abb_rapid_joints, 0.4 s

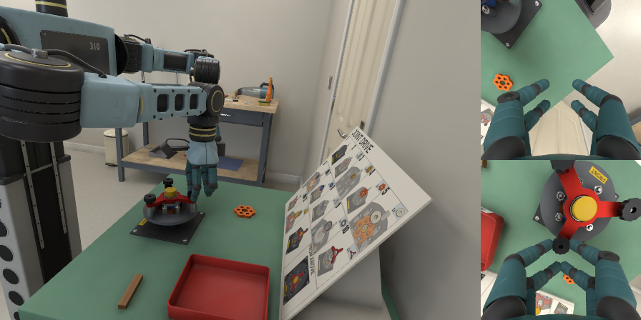R joints 81 22 -91 97 -99 87 131, 437 -24 96, 0 0 -100, -57 82 0, 19, tips 19 -17 130, 19 18 131, -19 5 127, -19 -6 126. L joints 85 58 -89 129 -94 89 -151, 367 178 141, 0 0 -100, -75 66 0, 33, tips 19 24 131, 19 -24 131, -19 -24 131, -19 24 131. Torso joints 735. Base. Camera 647 -584 403, -20 92 -34, 97 24 9
T_ROB_R: MoveAbsJ [80.7,21.7,-90.9,97.0,-99.3,86.6,131.1], vmax, fine, tool0;
T_ROB_R: g_MoveTo 19.2;
T_ROB_R: Set_thumb [18.8,-17.4,130.3];
T_ROB_R: Set_index [18.6,18.1,130.8];
T_ROB_R: Set_middle [-18.6,5.1,126.6];
T_ROB_R: Set_ring [-18.6,-5.8,126.4];
T_ROB_L: MoveAbsJ [85.5,58.4,-89.4,129.2,-93.9,89.0,-150.7], vmax, fine, tool0;
T_ROB_L: g_MoveTo 32.7;
T_ROB_L: Set_thumb [18.6,24.4,131.3];
T_ROB_L: Set_index [18.6,-24.4,131.1];
T_ROB_L: Set_middle [-18.6,-24.4,131.2];
T_ROB_L: Set_ring [-18.6,24.5,131.1];
Set_torso [735.0];
Set_base [0.0,0.0,0.0];

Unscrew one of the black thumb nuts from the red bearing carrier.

T_ROB_R: MoveAbsJ [83.0,21.2,-94.0,100.2,-97.7,84.7,69.6], vmax, fine, tool0;
T_ROB_R: g_MoveTo 4.2;
T_ROB_R: Set_thumb [18.9,-8.0,127.4];
T_ROB_R: Set_index [18.6,3.0,125.3];
T_ROB_R: Set_middle [-18.6,2.4,125.9];
T_ROB_R: Set_ring [-18.6,-3.0,125.6];
T_ROB_L: MoveAbsJ [85.4,58.5,-89.5,129.3,-94.1,88.9,-150.7], vmax, fine, tool0;
T_ROB_L: Set_thumb [18.6,24.7,131.3];
T_ROB_L: Set_index [18.6,-24.6,131.4];
T_ROB_L: Set_middle [-18.6,-24.6,131.4];
T_ROB_L: Set_ring [-18.6,24.6,131.4];
Set_torso [736.3];
Set_base [0.1,0.0,0.0];
